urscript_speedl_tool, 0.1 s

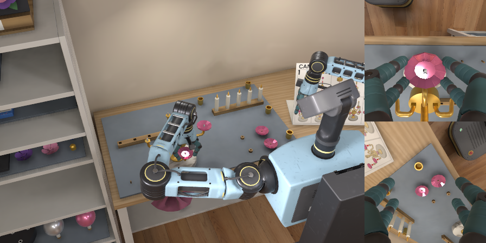R 486 1046 1222, -9 100 3, -32 0 -95, 88, tips 19 -52 131, 19 52 132, -19 51 131, -19 -52 132. L -16 1089 999, -1 100 3, -95 0 -31, 48, tips 18 32 131, 19 -33 131, -19 -33 131, -19 32 131. Base. Camera 1285, -2 68 73, 100 3 0

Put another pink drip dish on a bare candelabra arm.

speedl(in_tool([0.000, 0.000, 0.000, 0.00, 0.00, 0.00]), a=5) # right
rq_move(52) # right
set_thumb([0.000, 0.000, 0.000]) # right
set_index([0.000, 0.000, 0.000]) # right
set_middle([0.000, 0.000, 0.000]) # right
set_ring([0.000, 0.000, 0.000]) # right
speedl(in_tool([0.000, 0.000, 0.000, 0.00, 0.00, 0.00]), a=5) # left
rq_move(177) # left
set_thumb([0.002, 0.046, 0.011]) # left
set_index([-0.010, -0.075, 0.015]) # left
set_middle([-0.010, -0.080, 0.015]) # left
set_ring([-0.010, 0.080, 0.015]) # left
set_base([0.000, 0.000, 0.00])
